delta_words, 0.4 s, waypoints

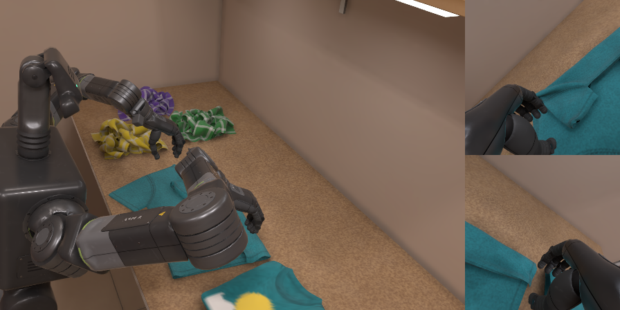R 57 730 871, 3 100 1, 95 -3 31, 42, tips 15 18 124, 21 75 126, 4 75 126, -12 76 122, -28 77 109. L -152 730 1182, 3 100 1, -95 3 -31, 41, tips 14 -19 124, 21 -75 126, 4 -75 126, -12 -75 121, -28 -78 110. Base. Camera 844, 3 52 85, 100 -6 0

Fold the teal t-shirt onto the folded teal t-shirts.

R right 2 down 2 away 1 open 1t500500500i500499500m500500500r500500500l500499500 L right 2 down 2 away 1 tipaway 0 open 1t500500500i500500500m500500500r500500500l500500500 B490500500
